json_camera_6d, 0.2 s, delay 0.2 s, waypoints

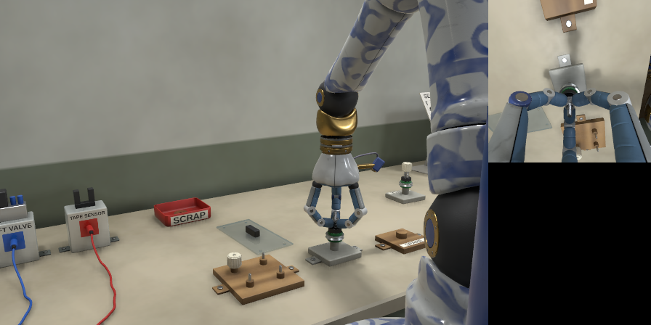R 177 124 843, 3 97 23, -24 23 -94, 9, tips 0 -13 132, 11 6 132, -10 6 132. Base. Camera 379, -3 -97 -23
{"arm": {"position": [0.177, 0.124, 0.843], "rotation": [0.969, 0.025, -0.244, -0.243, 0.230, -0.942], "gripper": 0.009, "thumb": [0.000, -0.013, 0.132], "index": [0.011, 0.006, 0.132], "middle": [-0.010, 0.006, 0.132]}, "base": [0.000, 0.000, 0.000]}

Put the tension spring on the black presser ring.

{"arm": {"position": [0.177, 0.124, 0.843], "rotation": [0.969, 0.026, -0.245, -0.244, 0.232, -0.942], "gripper": 0.015, "thumb": [0.000, -0.017, 0.132], "index": [0.015, 0.008, 0.132], "middle": [-0.014, 0.007, 0.132]}, "base": [0.000, 0.001, 0.000]}
